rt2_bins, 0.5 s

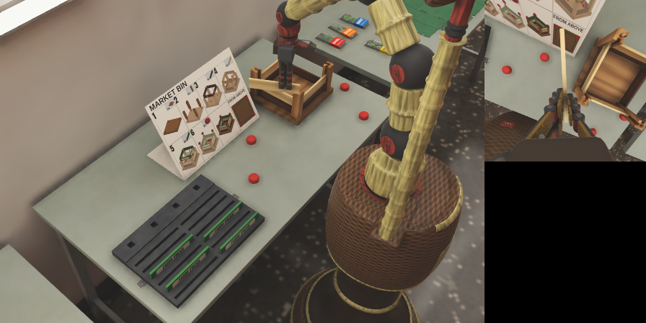R 507 -229 1045, -3 2 -100, 30 -95 -2, 7. Base. Camera -118 1140 2306, 34 -57 -75, -86 -50 0

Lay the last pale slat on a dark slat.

0 130 30 141 126 129 87 255 128 128 128
